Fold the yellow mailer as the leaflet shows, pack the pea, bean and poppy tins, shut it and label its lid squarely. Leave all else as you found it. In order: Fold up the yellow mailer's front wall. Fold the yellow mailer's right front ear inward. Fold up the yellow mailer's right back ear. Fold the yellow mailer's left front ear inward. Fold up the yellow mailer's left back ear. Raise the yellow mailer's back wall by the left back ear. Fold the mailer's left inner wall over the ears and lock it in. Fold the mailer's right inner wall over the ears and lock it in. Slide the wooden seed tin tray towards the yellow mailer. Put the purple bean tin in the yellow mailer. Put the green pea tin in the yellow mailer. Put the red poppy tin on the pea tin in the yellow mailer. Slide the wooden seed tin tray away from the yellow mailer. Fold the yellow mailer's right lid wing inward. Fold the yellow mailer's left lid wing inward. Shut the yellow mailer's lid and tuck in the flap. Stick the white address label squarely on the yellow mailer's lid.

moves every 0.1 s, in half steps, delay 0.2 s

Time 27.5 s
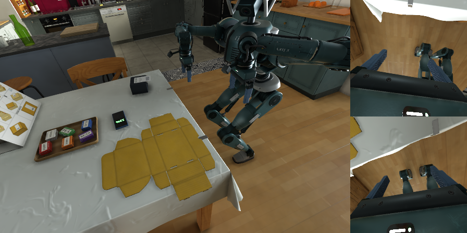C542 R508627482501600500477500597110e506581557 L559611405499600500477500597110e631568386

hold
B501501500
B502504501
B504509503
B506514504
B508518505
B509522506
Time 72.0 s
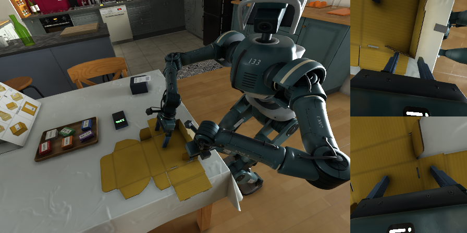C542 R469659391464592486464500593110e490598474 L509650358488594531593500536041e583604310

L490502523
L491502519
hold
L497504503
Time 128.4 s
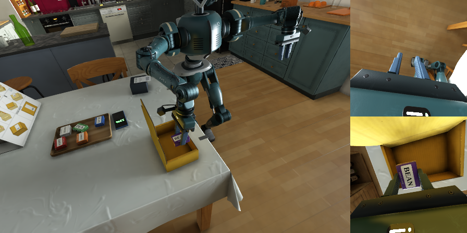C542 R494637369481598492462500592047e462575435 L644612484505599487407500464034e666577559

hold
R484524494
R467548489
R461556486
R464554486
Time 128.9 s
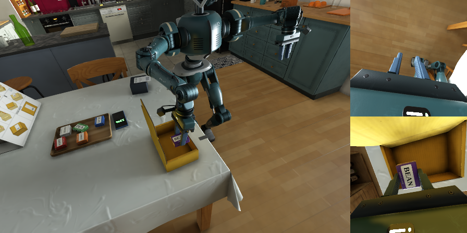C542 R491640368481598492462500592047e461578435 L644612484505599487407500464034e666577559

R471550490
R477544493500498500500
R487536496
R496528499
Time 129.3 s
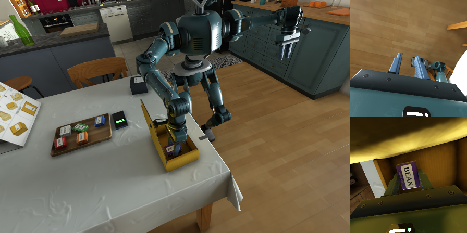C542 R484652365481598492461500592047e461584435 L644612484505599487407500464034e666577559

R499516499
hold
hold
hold
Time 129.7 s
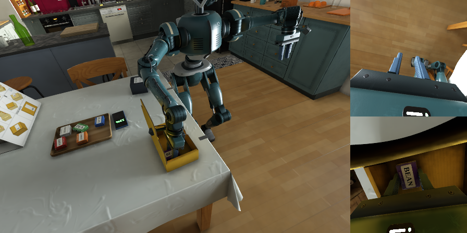C542 R483657365481598492461500592047e461586435 L644612484505599487407500464034e666577559

hold
R500498500500500500510
R500498500500500500509
hold
hold
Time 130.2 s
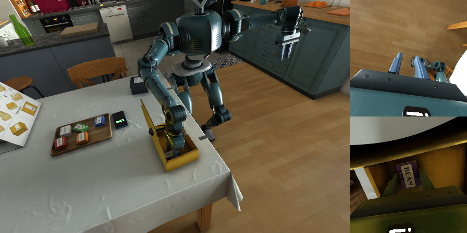C542 R483657365481598492461500592056e461586435 L644612484505599487407500464034e666577559

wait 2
R522462509
R540424518e490456502
R541416526e487450505
R530428535500502500503
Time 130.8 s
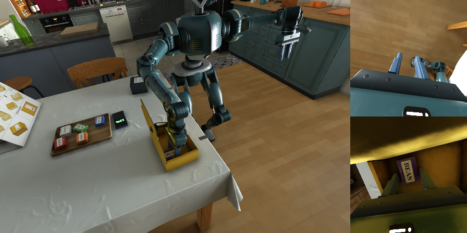C542 R487649367481598492461500592056e460581435 L644612484505599487407500464034e666577559

R508452553
R489470571
R473488583
R463498591500500500504
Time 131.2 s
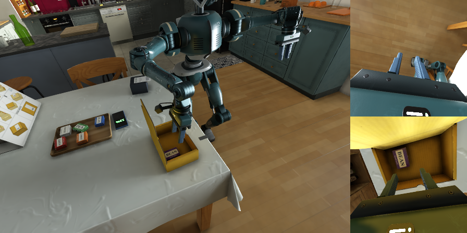C542 R490637378481598491461500592059e450574439 L644612484505599487407500464034e666577559

R460502597e417500552
R459502595503500500500e426498554
R458502597e432504557
R460502597503500500505e438508559
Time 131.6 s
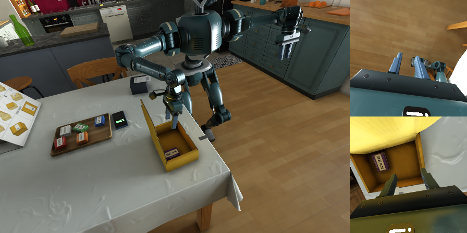C542 R481636399481598491461501592063e432574450 L644612484505599487407500464034e666577559

R460502597
R458504594
R453502584
R444500570501502501500
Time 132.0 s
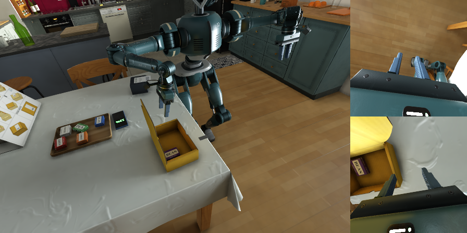C542 R472636420481598491461501592068e419577465 L644612484505599487407500464034e666578558

R428500546502510504500
R413498518502520507503
R404496499502522507500
R398496488502522507500
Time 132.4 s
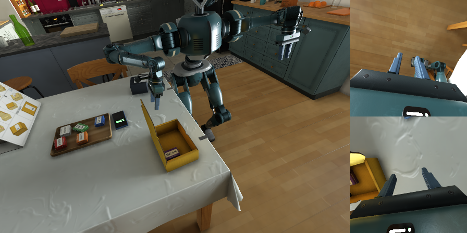C542 R457636430478597493468500595071e410582481 L644612484505599487407500464034e666578558

R395496485502524507500
R396494486500522508500
R396494486500522508500
R396494486499524507500
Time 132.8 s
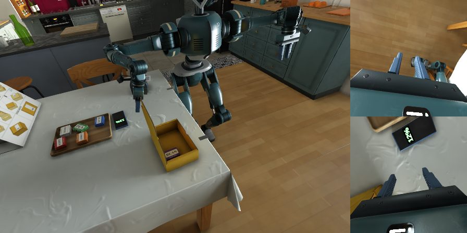C542 R434635427472596498485498599071e406584491 L644612484505599487407500464034e666578558

R397494485499522507500
R397494485500522508500e500504506
R397494485500522508500e501508499
R397494485499522507500
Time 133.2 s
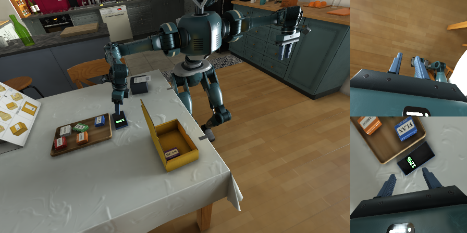C542 R410633424468595504503497600071e406584494 L644612484505599487407500464034e666578559

R397494485498522509500
R397494485499522510500
R396494483500522508500
R399496483500522508500
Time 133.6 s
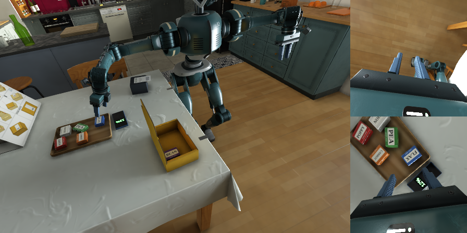C542 R387632421463593510520498598071e406584491 L644612484505599487407500464034e666577559

R403500485500522508500
R413508486499520507500
R434530486499514507500
R458548489499506504500
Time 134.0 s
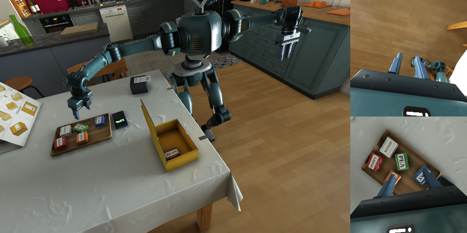C542 R366632418462591517537498593071e409581481 L644612484505599487407500464034e666577559

R480536492497502503500
hold
hold
hold
